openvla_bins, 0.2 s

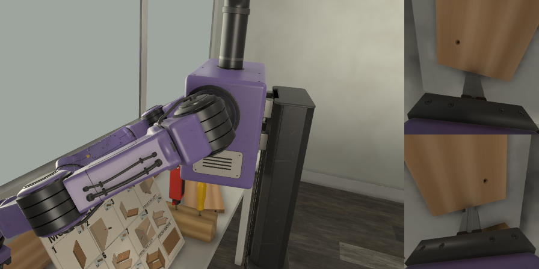R -450 294 1095, -23 89 39, -91 -34 23, 0. L -544 377 846, -24 89 38, 91 34 -23, 0. Base. Camera 1458, 7 -94 -34

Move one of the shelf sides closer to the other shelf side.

128 128 126 128 128 128 0 128 127 130 128 128 128 0 128 128 128
